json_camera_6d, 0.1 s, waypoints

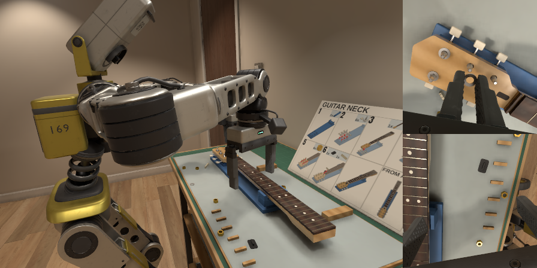R 121 96 537, 7 97 25, -82 20 -54, 110. L 120 28 995, 8 96 26, 52 18 -83, 15. Base. Camera 402, -8 -96 -26
{"right": {"position": [0.121, 0.096, 0.537], "rotation": [0.573, 0.165, -0.803, -0.817, 0.200, -0.542], "gripper": 0.110}, "left": {"position": [0.120, 0.028, 0.995], "rotation": [0.847, -0.201, 0.491, 0.525, 0.179, -0.832], "gripper": 0.015}, "base": [0.000, 0.000, 0.000]}

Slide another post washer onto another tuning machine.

{"right": {"position": [0.120, 0.095, 0.537], "rotation": [0.569, 0.166, -0.805, -0.819, 0.200, -0.538], "gripper": 0.110}, "left": {"position": [0.121, 0.036, 0.997], "rotation": [0.848, -0.190, 0.495, 0.526, 0.182, -0.831], "gripper": 0.000}, "base": [0.000, 0.000, 0.000]}
